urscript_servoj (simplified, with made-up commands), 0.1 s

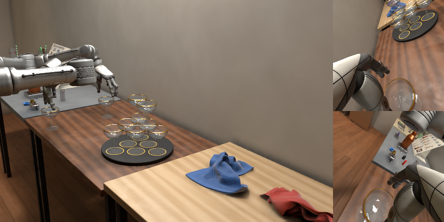R joints 93 3 -84 103 67 -46 32, 365 333 130, 0 0 -100, -8 100 0, 100, tips 9 -7 134, 25 109 135, 7 110 135, -11 43 71. L joints 43 67 -28 92 95 -71 -30, 669 406 142, 0 0 -100, -57 82 0, 100, tips 9 7 134, 25 -109 136, 6 -109 135, -11 -44 71. Torso joints 641. Base. Camera 217 -1542 696, 36 88 -32, 92 -38 0
right: servoj([1.6277, 0.0607, -1.4605, 1.8002, 1.1735, -0.8085, 0.5564])
right: rq_move(8)
right: set_thumb([0.009, -0.007, 0.134])
right: set_index([0.025, 0.109, 0.135])
right: set_middle([0.007, 0.110, 0.135])
right: set_ring([-0.011, 0.043, 0.071])
left: servoj([0.7510, 1.1716, -0.4916, 1.6056, 1.6610, -1.2453, -0.5322])
left: rq_move(8)
left: set_thumb([0.009, 0.007, 0.134])
left: set_index([0.025, -0.109, 0.136])
left: set_middle([0.006, -0.109, 0.135])
left: set_ring([-0.011, -0.044, 0.071])
set_torso([0.641])
set_base([0.000, 0.000, 0.0000])

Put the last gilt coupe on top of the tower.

right: servoj([1.5929, 0.0492, -1.4893, 1.7894, 1.1313, -0.7964, 0.5602])
right: rq_move(13)
right: set_thumb([0.009, -0.006, 0.134])
right: set_index([0.025, 0.107, 0.135])
right: set_middle([0.007, 0.108, 0.135])
left: set_thumb([0.010, 0.007, 0.134])
left: set_index([0.025, -0.110, 0.135])
set_base([0.000, 0.000, 0.0004])
